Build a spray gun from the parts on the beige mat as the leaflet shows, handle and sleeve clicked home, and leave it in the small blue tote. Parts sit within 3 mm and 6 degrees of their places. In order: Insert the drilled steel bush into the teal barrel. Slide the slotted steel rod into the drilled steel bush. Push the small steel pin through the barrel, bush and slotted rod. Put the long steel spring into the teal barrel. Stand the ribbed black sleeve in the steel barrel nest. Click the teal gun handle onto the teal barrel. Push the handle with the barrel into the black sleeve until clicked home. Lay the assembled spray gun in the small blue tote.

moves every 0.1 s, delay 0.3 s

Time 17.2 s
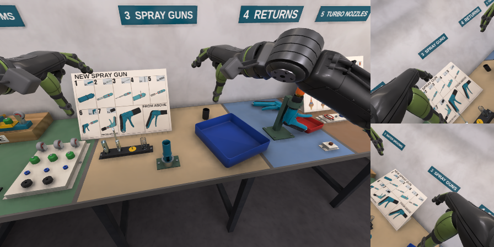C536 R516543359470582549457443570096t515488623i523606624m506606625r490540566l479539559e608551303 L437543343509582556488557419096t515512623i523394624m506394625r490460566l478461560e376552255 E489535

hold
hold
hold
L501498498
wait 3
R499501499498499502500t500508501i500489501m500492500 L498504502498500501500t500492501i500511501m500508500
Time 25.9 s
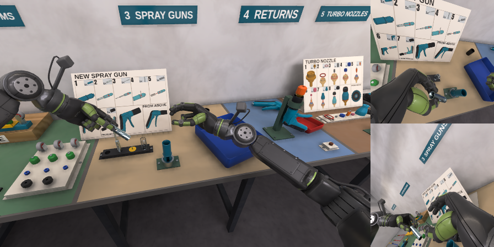C536 R494573360402501480480483596034t514522624i523571625m506572625r490540567l478539560e599597297 L446578353583555489525446420011t515468624i523443625m507440625r490457556l478458551e387565272 E489535

L523497499489486480500
L523497499489486481500t503481493i499509497
L523496500490486482500
L523497499491487482500
L518497499493490486500
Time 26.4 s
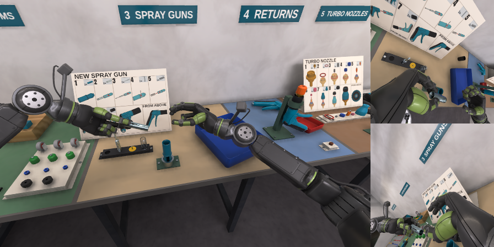C536 R493573360402501480480483596034t514522624i523571625m506572625r490540567l478539560e599597297 L459575354598521506520423439011t515468624i523443625m507440625r490457556l478458551e386571270 E489535

L512498499495493490500
hold
L501499499
L500498499500500500500
hold
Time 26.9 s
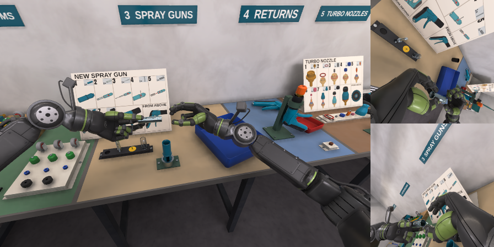C536 R493573360402501480480483596034t514522624i523571625m506572625r490540567l478539560e599597297 L467574354598500520511413451011t516467624i524442625m507440625r490457556l478458551e387575269 E489535

hold
R497499497
R492499495t501503500i500498500m500497500
R487498492t501512498i500496500m500495499r500500499l501500499
R482498491t500502500i500499500m500498500l501500500
R482498492t501514497i500494499m500493498l500500499
R485499495t500496501i500499500m500500501l500499500
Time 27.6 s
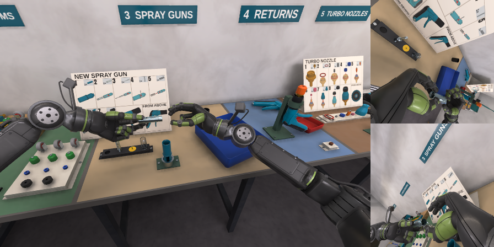C536 R491573359402500480480483596031t515524624i523570625m506570625r490540566l478539560e599596299 L467574354598500520511413451011t516467624i524442625m507440625r490457556l478458551e387575269 E489535

R489499497m500501501
R493499497t499492502i500502501l500500501
R496499498 Lt501482494i498509497
Rt500499500
R500499499
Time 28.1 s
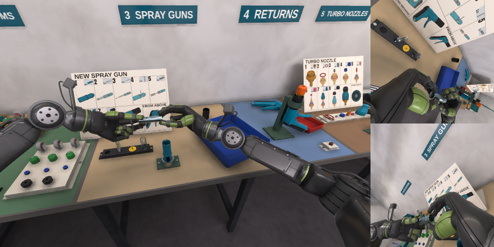C536 R483572356402500479480483596025t515527624i523567625m506567625r490540566l479539559e598590303 L467574354598500520511413451011t516467624i524442625m507440625r490457556l478458551e387575269 E489535

hold
Rt500504500i500496500m500496500
Rt500505500i500495500m500495500
Rt500505500i500495500m500495500
Rt500504500i500494500m500495500
